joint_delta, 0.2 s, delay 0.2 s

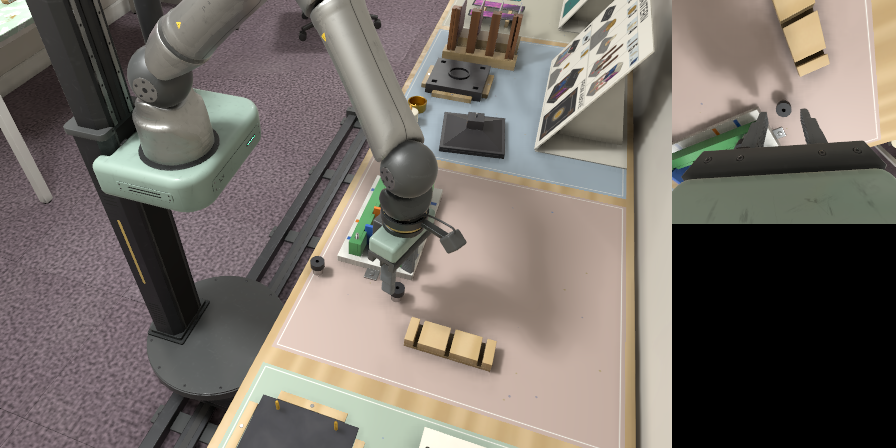R joints -1 42 -29 96 25 49 -19, 556 -184 60, 0 0 -100, -34 -94 0, 46. Torso joints 533. Camera 661 -758 754, -25 66 -71, 94 33 -2

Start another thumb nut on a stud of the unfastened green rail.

R504510506502505488496500
